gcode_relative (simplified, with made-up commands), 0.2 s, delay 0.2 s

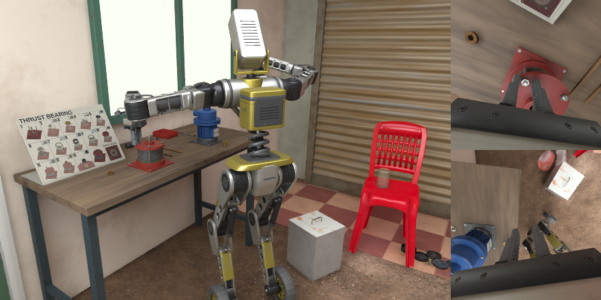R 419 -250 262, 0 0 -100, -67 -75 0, 24. L 273 476 117, 0 0 -100, 66 -76 0, 24. Base. Camera -1360 750 591, 87 -39 -31, -41 -91 0

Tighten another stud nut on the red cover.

T2 G91 G1 X4.9 Y-9.9 Z34.3 A0.0 B-0.1 C13.2 S23.6
